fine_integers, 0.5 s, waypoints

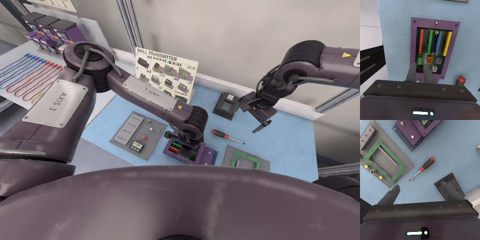R 385 -289 233, 0 0 -100, 87 50 0, 110. L 275 -35 112, 0 1 -100, 91 -41 0, 19. Base. Head 0 60. Camera 122 -3 694, 49 0 -87, 0 -100 0
38511,-28926,23319,-15750,-27165,29,11000,27491,-3512,11241,-26388,-16967,-63,1882,0,0,0,14,10511

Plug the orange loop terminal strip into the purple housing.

38516,-28883,23324,-15756,-27172,42,11000,30943,4445,13037,-27986,-14180,-98,2382,-28,-13,-1,16,10510
